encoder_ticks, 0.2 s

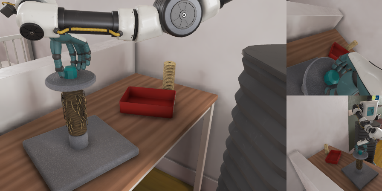R joints 59 -8 35 -38 -112 112, 586 -256 300, -1 0 -100, -41 -91 0, 52, tips 15 13 124, 21 80 125, 4 81 125, -12 81 122, -27 83 109. Torso joints 437. Base. Camera 455 419 536, -12 -89 -44, -99 12 1
2724,1960,2447,1616,778,3325,52,15,13,124,21,80,125,4,81,125,-12,81,122,-27,83,109,437,0,0,2048

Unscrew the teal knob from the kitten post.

2727,1960,2437,1621,779,3338,52,15,12,124,21,80,125,4,80,125,-12,81,122,-27,83,109,437,0,0,2048
